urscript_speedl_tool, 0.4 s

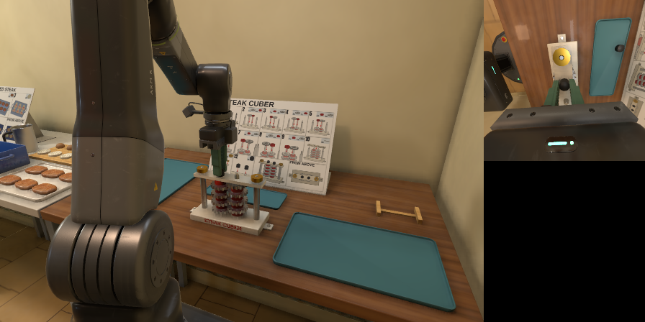R -60 296 693, 0 100 0, 39 0 92, 20. Base. Camera 443, 0 37 93, 100 1 0

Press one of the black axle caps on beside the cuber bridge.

speedl(in_tool([0.000, 0.001, -0.005, 0.01, 0.00, -0.02]), a=5)
rq_move(182)
set_base([0.000, 0.000, 0.000])
